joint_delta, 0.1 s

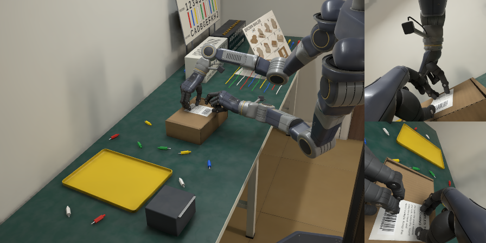R joints 40 50 -41 59 62 -78 -58, 593 -279 90, 2 -1 -100, 62 79 1, 32, tips 15 23 124, 23 71 125, 6 70 125, -10 40 66, -21 39 60. L joints -74 33 25 47 -121 -45 115, 505 -249 109, 80 -23 -55, -55 7 -83, 29, tips 15 -24 124, 24 -69 126, 6 -69 125, -10 -40 66, -21 -39 59. Torso joints 593. Base. Camera 252 1163 858, 23 -84 -50, -97 -23 -5

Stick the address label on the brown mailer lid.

R496493497481498509489498t501505499i500501501m500504502r500500500l500500500 L509507496489496502505499t500500500i501499500m501500500r500500500l499500500 T499 B500500500
